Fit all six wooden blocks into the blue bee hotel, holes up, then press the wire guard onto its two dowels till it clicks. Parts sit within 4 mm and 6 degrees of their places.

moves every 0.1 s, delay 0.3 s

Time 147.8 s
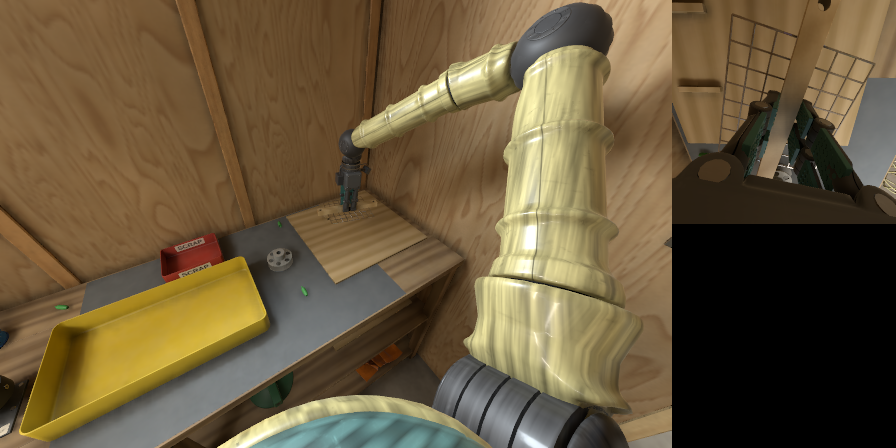C539 R513626437498600500527500404021e586506364 E469539

R497499500 B500500532
B500500539
R498499499 B500500546
B500500552
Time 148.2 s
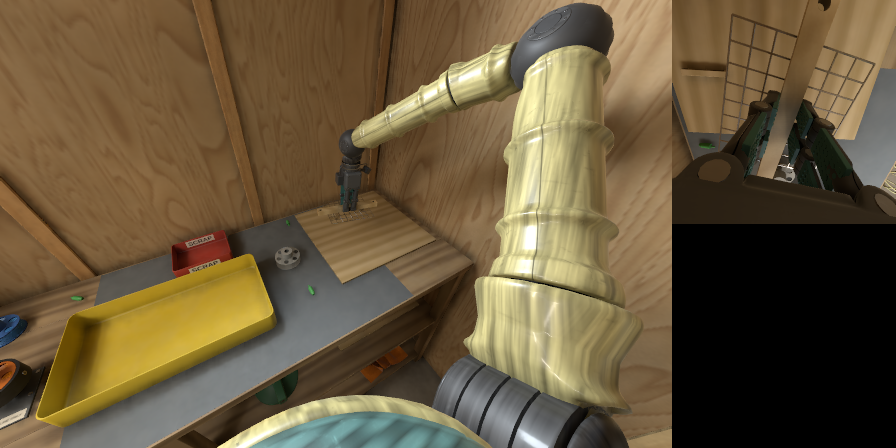C539 R513626437498600500527500404021e584506365 E469539

R498499499 B500500558
B500500563
B500500568
B500500572
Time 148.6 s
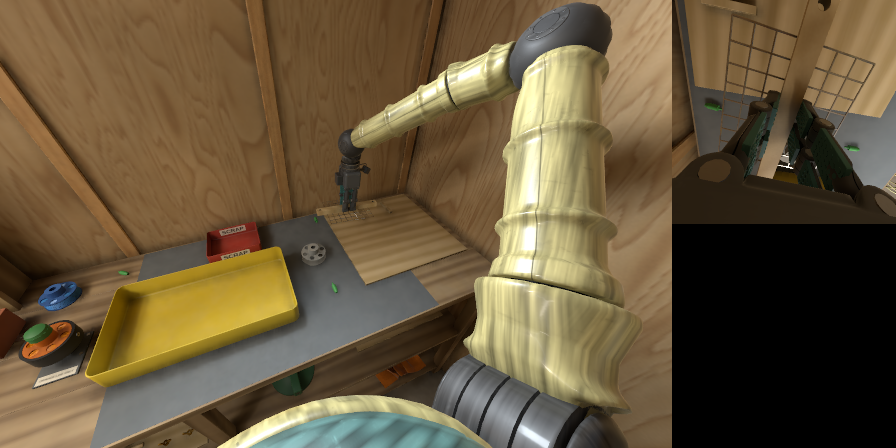C539 R512626437498600500527500404021e586506364 E469539

R499499499 B500500575
B500500578
R499499499501500500500 B500500581
B500500583
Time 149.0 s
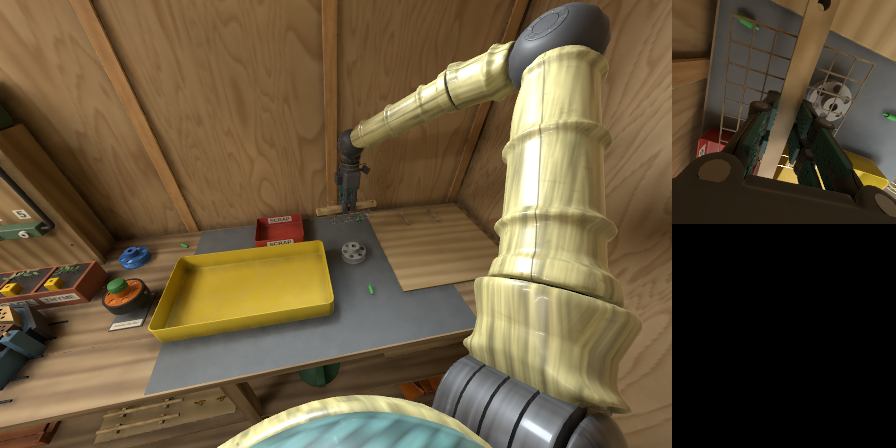C539 R512626437498600500527500404021e582506366 E469539

B500500583
B500500584
R499499499 B500500583
B500500582
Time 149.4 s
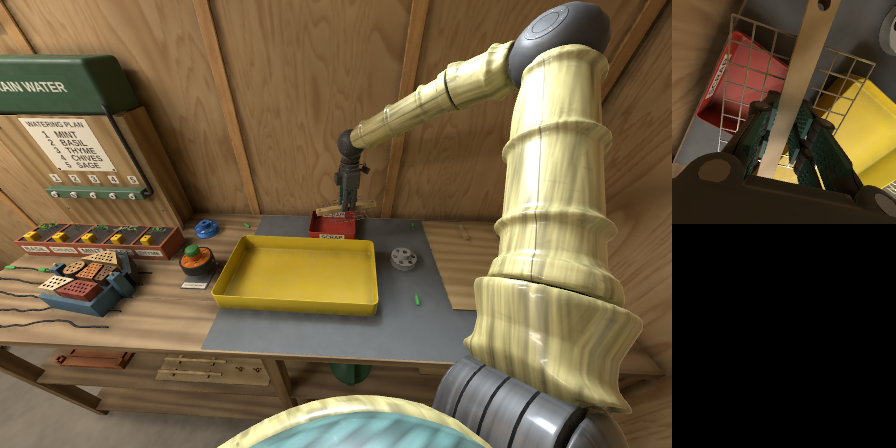C539 R512626437498600500527501404021e581505366 E469539

B500500581
B500500579
R500498499 B500500576
B500500572
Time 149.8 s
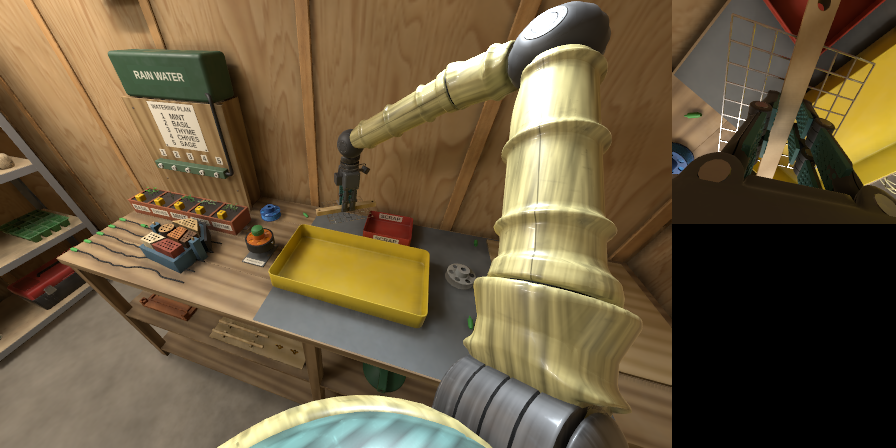C539 R512626437498600500527501404021e581505366 E469539

B500500568
B500500563
B500500558
R501499499 B500500553
